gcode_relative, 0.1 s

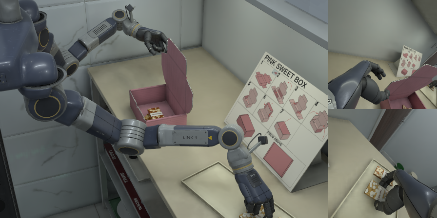R 601 -462 19, 0 0 -100, 28 -96 0, 42, tips 15 17 124, 23 74 125, 6 73 125, -10 40 60, -21 40 54. L 570 316 181, 0 -91 -42, -100 0 0, 36, tips 15 -21 124, 23 -72 125, 6 -72 125, -10 -40 67, -22 -39 59. Base. Camera 45 -1293 984, 27 80 -54, 95 -32 0

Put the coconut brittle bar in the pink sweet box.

T1 G91 G1 X0.2 Y-0.2 Z12.8 A0.0 B0.0 C0.0 S26.7
T1 M100 (ring) 0.1 0.9 -1.7
T1 M100 (little) -0.4 0.8 -1.2
T2 G91 G1 X0.2 Y-0.4 Z0.0 A0.0 B0.0 C0.0 S35.7
